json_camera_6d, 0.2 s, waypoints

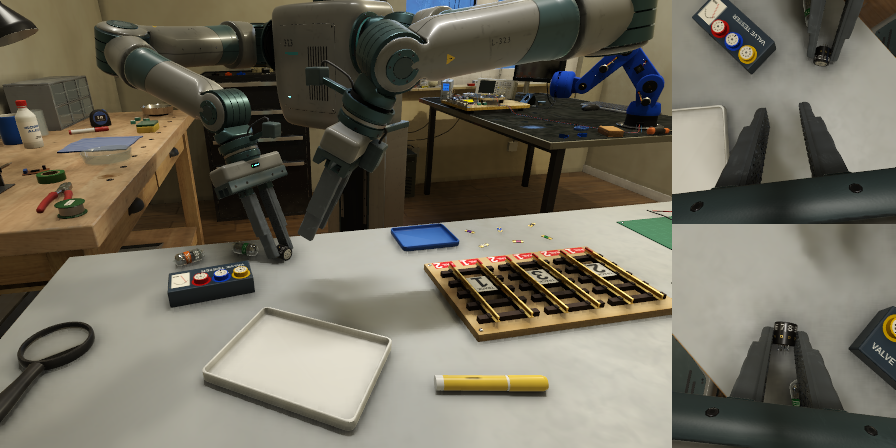R -104 43 762, 35 93 12, -62 33 -71, 24. L -33 0 633, -38 78 50, 35 -38 86, 34. Camera 363, -2 -92 -40
{"right": {"position": [-0.104, 0.043, 0.762], "rotation": [0.702, -0.171, -0.691, -0.622, 0.326, -0.712], "gripper": 0.024}, "left": {"position": [-0.033, 0.000, 0.633], "rotation": [-0.856, -0.503, 0.124, 0.348, -0.382, 0.856], "gripper": 0.034}}

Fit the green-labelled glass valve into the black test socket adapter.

{"right": {"position": [-0.103, 0.043, 0.762], "rotation": [0.702, -0.170, -0.691, -0.622, 0.327, -0.712], "gripper": 0.015}, "left": {"position": [-0.033, 0.000, 0.633], "rotation": [-0.855, -0.503, 0.124, 0.348, -0.382, 0.856], "gripper": 0.034}}
